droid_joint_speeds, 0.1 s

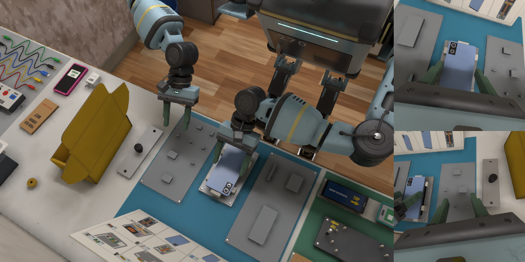R joints 143 62 -120 131 -123 57 68, 516 -243 960, 62 15 -77, 23 -97 0, 50. L joints 108 6 -90 99 -140 93 92, 541 -52 907, 64 0 -77, 0 -100 0, 75. Torso joints 392. Base. Camera 882 154 1836, -37 -33 -87, -50 86 -11

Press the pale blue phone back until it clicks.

[0.00, 0.00, 0.00, 0.00, 0.00, 0.00, 0.00, 0.54, 0.00, 0.00, 0.00, 0.00, 0.00, 0.00, 0.00, 0.68, 0.000, 0.000, 0.000, 0.00]
